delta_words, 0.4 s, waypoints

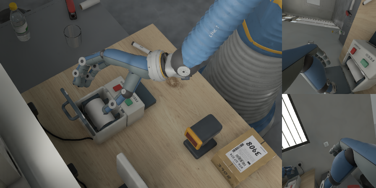R 14 733 1251, -15 58 -80, -97 -24 0, 154, tips 26 -17 196, 37 167 199, 7 168 200, -22 168 194. L -83 950 540, -62 65 -45, 63 7 -77, 88, tips 27 -17 198, 37 -131 200, 7 -131 200, -22 -131 194. Camera 1157, 5 87 50, 100 -6 0

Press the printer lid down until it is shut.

R right 0 tipaway 0 L left 69 up 52 near 49 tipnear 1 ccw 1 close 9t500496500i500503500m500501500r500500500
